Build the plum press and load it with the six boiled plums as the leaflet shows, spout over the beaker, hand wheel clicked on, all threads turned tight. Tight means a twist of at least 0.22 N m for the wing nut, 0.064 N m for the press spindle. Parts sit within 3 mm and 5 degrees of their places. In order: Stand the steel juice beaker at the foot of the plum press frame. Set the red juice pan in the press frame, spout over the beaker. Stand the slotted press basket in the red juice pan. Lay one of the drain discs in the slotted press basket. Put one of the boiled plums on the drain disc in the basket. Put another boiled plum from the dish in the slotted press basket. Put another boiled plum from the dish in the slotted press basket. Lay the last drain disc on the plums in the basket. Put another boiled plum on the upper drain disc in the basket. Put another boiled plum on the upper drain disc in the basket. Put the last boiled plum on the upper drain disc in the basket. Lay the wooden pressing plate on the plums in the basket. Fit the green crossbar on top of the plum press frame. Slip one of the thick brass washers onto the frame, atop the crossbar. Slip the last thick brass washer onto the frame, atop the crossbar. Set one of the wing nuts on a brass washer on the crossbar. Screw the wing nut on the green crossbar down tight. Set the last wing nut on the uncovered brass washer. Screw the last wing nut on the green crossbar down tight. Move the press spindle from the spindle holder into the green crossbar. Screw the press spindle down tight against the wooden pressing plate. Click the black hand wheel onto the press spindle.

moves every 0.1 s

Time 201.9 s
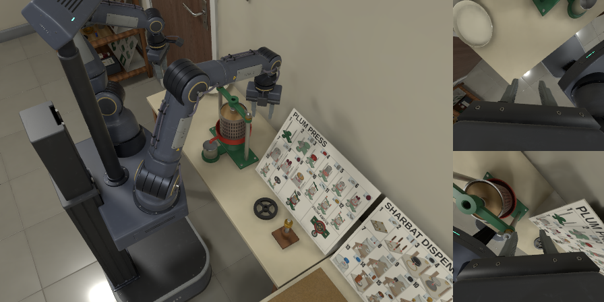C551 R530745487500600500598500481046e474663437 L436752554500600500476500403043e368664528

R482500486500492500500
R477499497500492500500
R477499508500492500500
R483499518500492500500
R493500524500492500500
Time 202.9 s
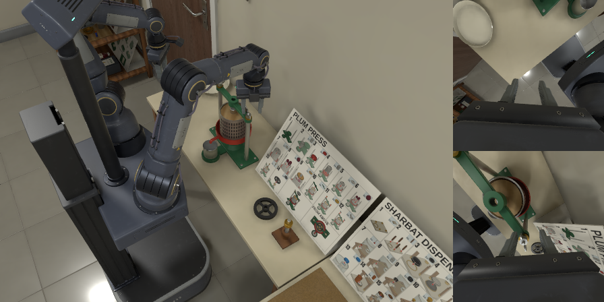C551 R521746494500600500600500505046e472662436 L436752554500600500476500403043e368664528

R492504488
R497503496
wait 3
R499499499500500500460
R500499499500500500460
R500499499500500500460
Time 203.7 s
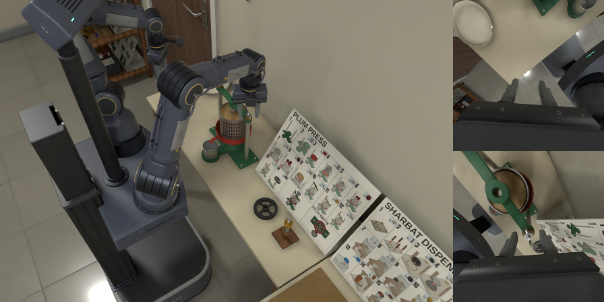C551 R519747490500600500600500505046e472661434 L436752554500600500476500403043e368664528

hold
R499500499
R499500499500500500467
hold
hold
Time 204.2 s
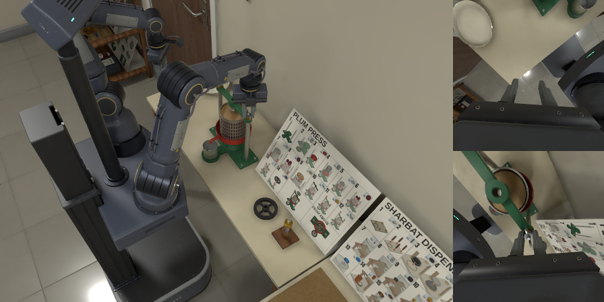C551 R519747490500600500600500505017e472661434 L436752554500600500476500403043e368664528

R499500499500512500500e495499505
R499500499500534500500
R499500499500551500500
R499500499500558500500
R499500499500557500500
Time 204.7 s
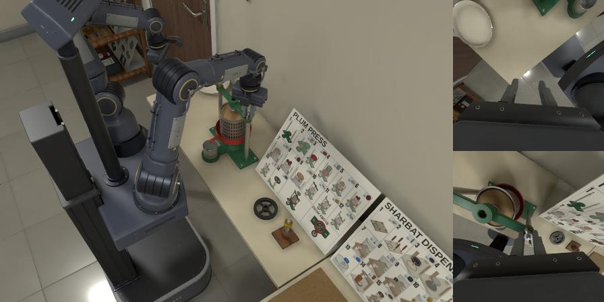C551 R518747490500600500584500446016e468661437 L436752554500600500476500403043e368664528

R499500499500557500500e487500514
R500500499500557500500
R500500499500558500500
R500500499500551500500
R499500499500536500500
